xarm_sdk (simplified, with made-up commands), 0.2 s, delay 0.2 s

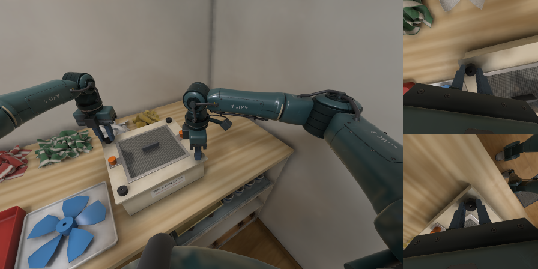R 481 -88 131, 0 1 -100, -99 16 0, 26. L 631 229 135, 0 0 -100, -12 -99 0, 26. Base. Camera 113 -19 534, 74 -17 -65, -22 -98 0
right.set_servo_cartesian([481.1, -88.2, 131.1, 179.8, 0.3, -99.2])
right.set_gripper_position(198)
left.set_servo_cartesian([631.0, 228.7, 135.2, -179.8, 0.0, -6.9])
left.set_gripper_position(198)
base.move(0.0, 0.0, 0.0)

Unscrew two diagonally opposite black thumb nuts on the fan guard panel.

right.set_servo_cartesian([482.1, -88.4, 132.1, 180.2, 0.0, -43.7])
right.set_gripper_position(0)
left.set_servo_cartesian([629.1, 229.3, 135.3, -179.8, -0.3, 48.7])
left.set_gripper_position(1)
base.move(-0.2, -0.3, 0.0)
